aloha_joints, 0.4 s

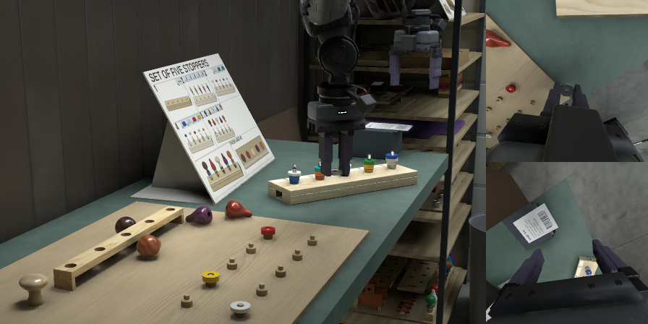R joints 105 65 -125 124 -69 -7 71, 359 -330 201, 0 0 -100, -96 27 0, 94. L joints 80 40 -113 111 -65 -17 111, 380 195 104, 0 0 -100, -74 -67 0, 26. Torso joints 688. Base. Camera -46 1482 439, 42 -88 -23, -90 -43 -1
[1.401, 0.704, -1.968, 1.935, -1.135, -0.297, 1.931, 0.27, 1.826, 1.136, -2.184, 2.169, -1.196, -0.120, 1.245, 1.00, 0.688, 0.000, 0.000, 0.000]

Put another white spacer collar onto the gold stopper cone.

[1.384, 0.419, -1.900, 1.823, -1.217, -0.264, 2.125, 0.01, 1.827, 1.138, -2.184, 2.170, -1.196, -0.119, 1.244, 1.00, 0.688, 0.000, 0.000, 0.000]
